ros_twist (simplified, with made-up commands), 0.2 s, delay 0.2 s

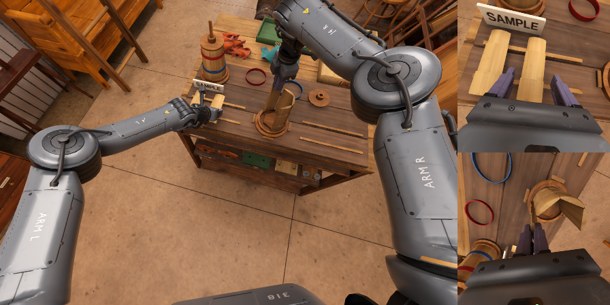R 673 -261 1055, 1 0 -100, -99 -12 -1, 9. L 693 4 916, 61 -27 -74, -40 -92 0, 74. Base. Camera 215 -8 1593, 36 -5 -93, -14 -99 0

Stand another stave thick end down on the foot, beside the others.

right_twist: {linear: {x: -0.012, y: -0.005, z: -0.013}, angular: {x: 0.00, y: 0.00, z: 0.00}}
right_gripper: {position: 0.000}
left_twist: {linear: {x: 0.037, y: -0.016, z: -0.042}, angular: {x: 0.00, y: 0.00, z: 0.00}}
left_gripper: {position: 0.074}
cmd_vel: {linear: {x: 0.000, y: 0.000}, angular: {z: 0.00}}
